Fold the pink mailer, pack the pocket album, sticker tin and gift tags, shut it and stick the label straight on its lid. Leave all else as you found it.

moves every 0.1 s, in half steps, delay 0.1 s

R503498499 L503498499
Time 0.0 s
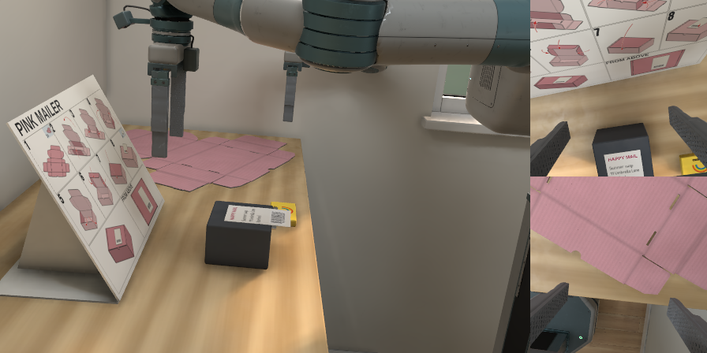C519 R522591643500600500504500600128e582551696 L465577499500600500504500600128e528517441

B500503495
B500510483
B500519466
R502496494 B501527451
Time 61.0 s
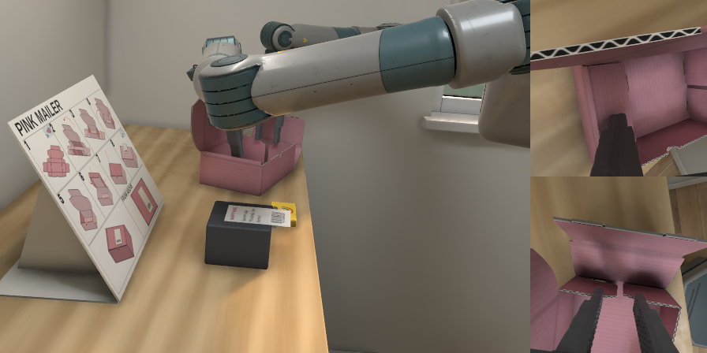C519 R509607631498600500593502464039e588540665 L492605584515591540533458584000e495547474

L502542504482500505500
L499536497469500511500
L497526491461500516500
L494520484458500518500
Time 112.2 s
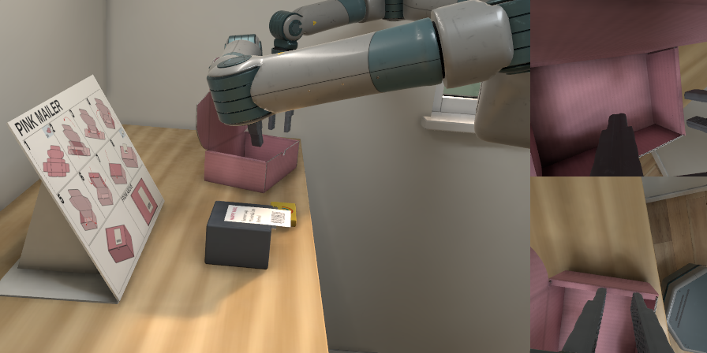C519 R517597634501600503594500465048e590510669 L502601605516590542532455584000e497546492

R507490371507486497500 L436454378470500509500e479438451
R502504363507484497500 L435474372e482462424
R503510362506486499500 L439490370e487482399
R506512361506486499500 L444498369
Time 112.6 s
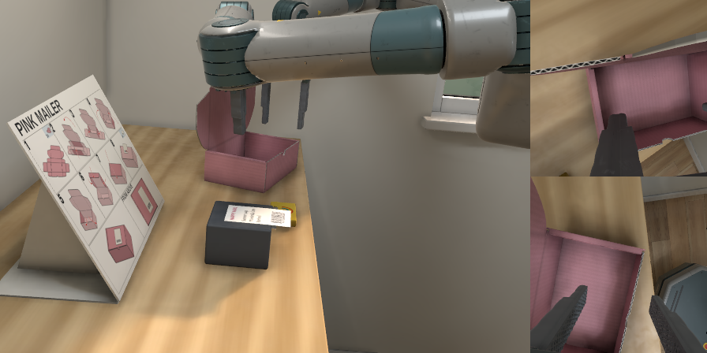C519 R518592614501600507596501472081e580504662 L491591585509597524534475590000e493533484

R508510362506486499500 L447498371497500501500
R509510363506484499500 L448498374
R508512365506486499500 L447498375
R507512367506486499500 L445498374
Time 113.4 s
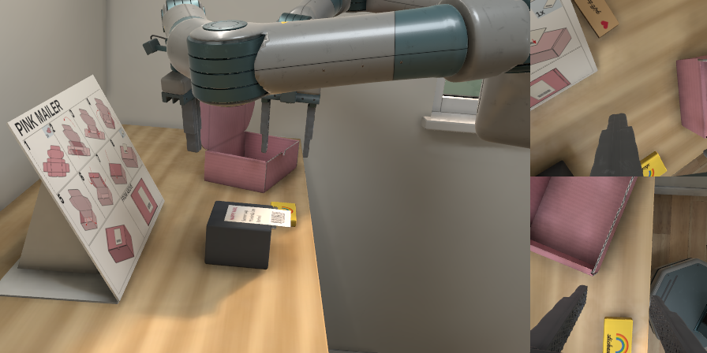C519 R519597566501599515599500489081e553506629 L470591540508597523534476591000e494531445

R508538388504488500500 L498498492
R507558414503490499500
R504550450
R503528476
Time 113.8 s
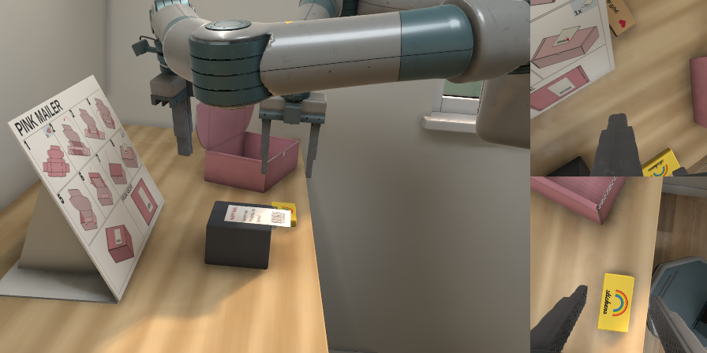C519 R520603545501598519600500498081e545511609 L468591535509597522534476591000e495531442

hold
hold
hold
hold
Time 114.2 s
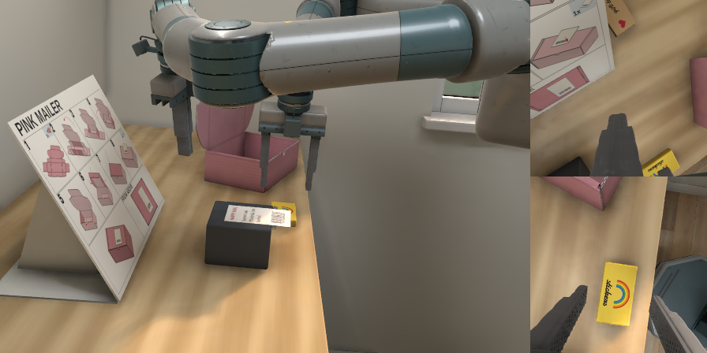C519 R520606542500598520600500499081e544514606 L468591535508597522534476591000e495531442

R502498501
R502496504
hold
hold
hold
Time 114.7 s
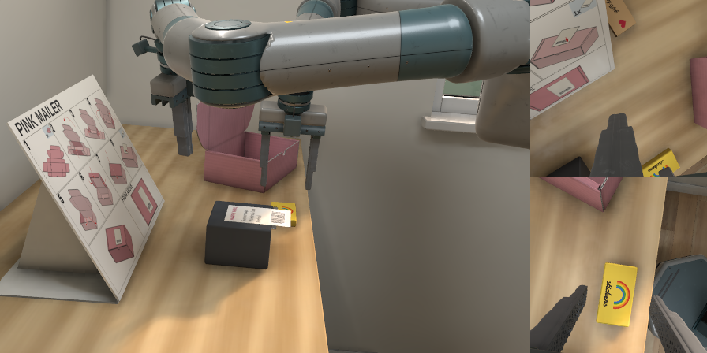C519 R520606542500598519600500499081e544514607 L468591535508597522534476591000e495531442

hold
R503532502
R502564504
R504578505
R502568504e499540490
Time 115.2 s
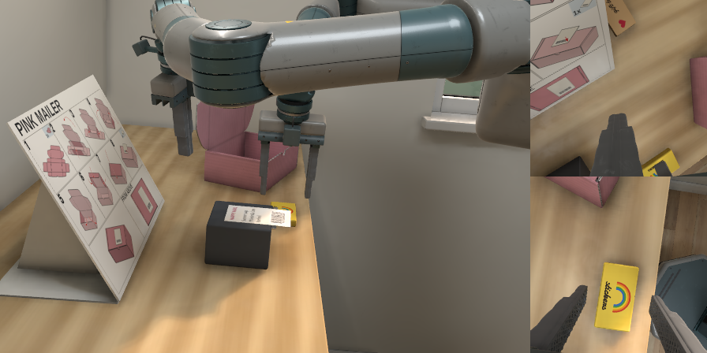C519 R520613543501598519600500499081e544517606 L468591535508597522534476591000e495531442

R503548502e500528493
R503534502
R503518502
hold
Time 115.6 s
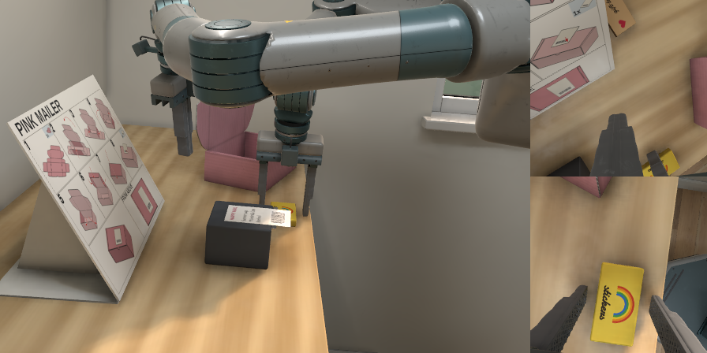C519 R520622543501598520600500499081e544523605 L468591535508597522534476591000e495531442

hold
R502498501500500500460
R503498499500500500460
R503498499500500500460
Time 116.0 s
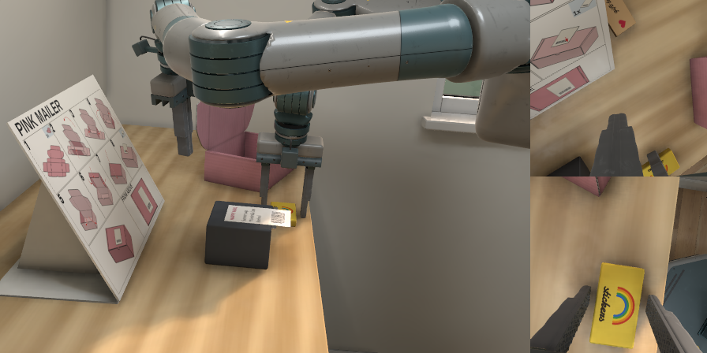C519 R520622543500598520600500499058e544524605 L468591535508597522534476591000e495531442

R504498500500500500490
R503498502500500500490
R503498502500500500490
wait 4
R502478501 L525474473
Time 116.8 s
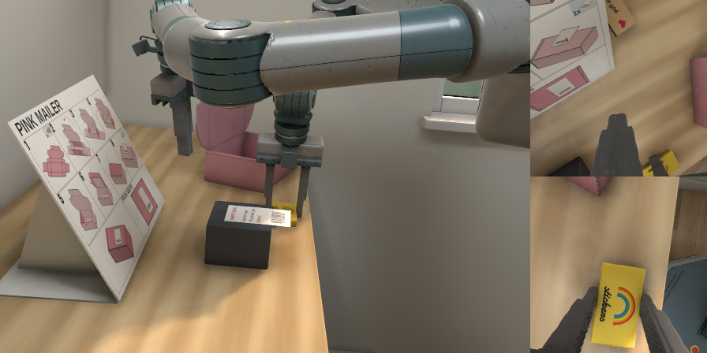C519 R520622543501598520600500499054e544524605 L468591535508597522534476591000e495531442

R502454501 L546450444
R502414501 L563430421
R503384502 L569426416
R510370518 L567426417
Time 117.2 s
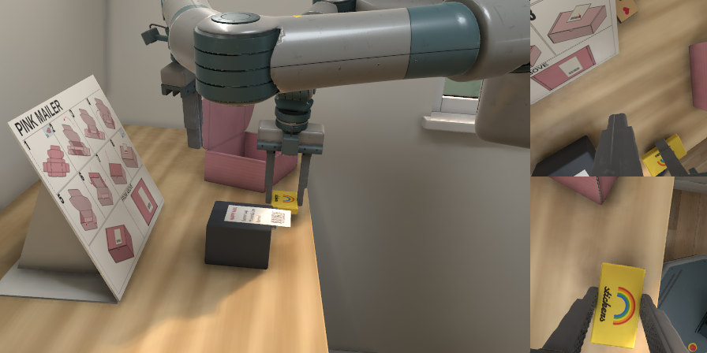C519 R520613543500598519600500499054e544519606 L475583526508597522534476591000e498528433

R521378542 L566426419
R537416576 L566426419
R546456599 L563430424
R539486580 L546450447
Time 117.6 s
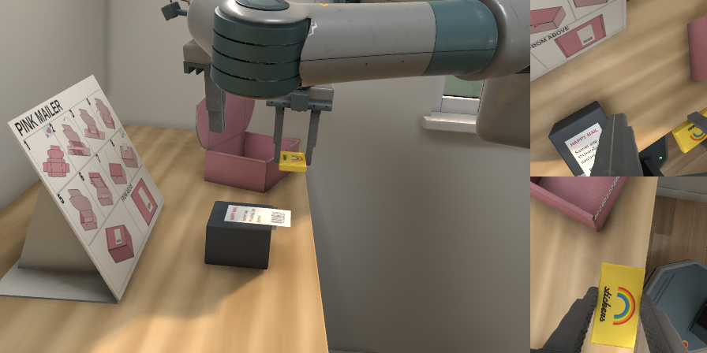C519 R523594551500598519600500499054e547505614 L486570511507597523534476591000e504523418

R522496543
hold
R502500501
hold
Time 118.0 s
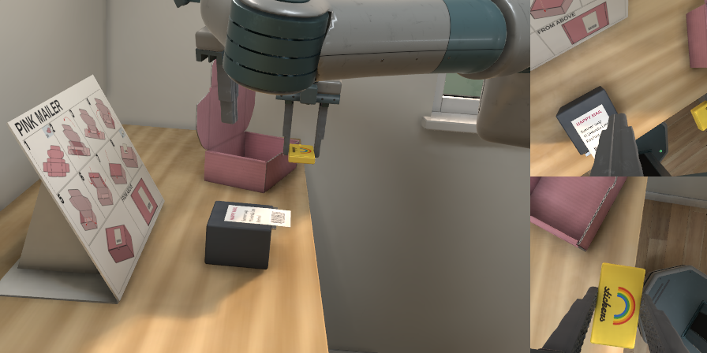C519 R527593559501598520600500499054e551504624 L490566506508597522534476591000e508520411

hold
hold
L507496504
R506498502 L507494504
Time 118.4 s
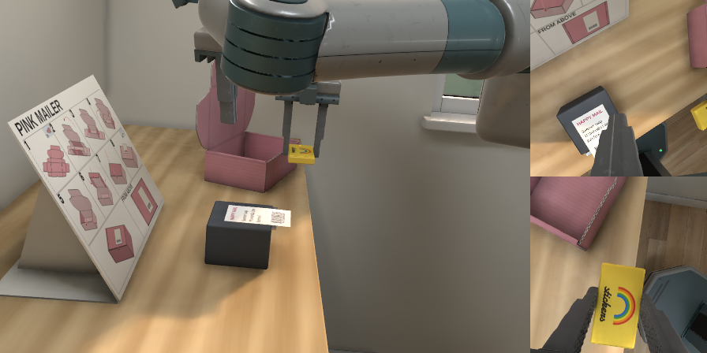C519 R527593559501598520600500499054e551504624 L490566506508597522534476591000e507520412

hold
hold
hold
B500500498
B502498490
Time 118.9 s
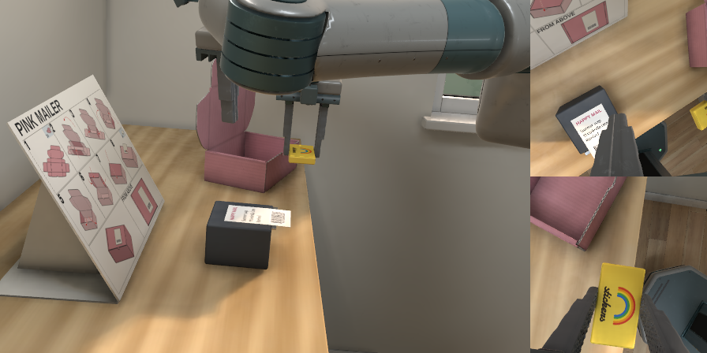C519 R527594559501598520600500499054e551504624 L491565506508597522534476591000e507520412

B504496477
B506494464
B508492452
B510490442
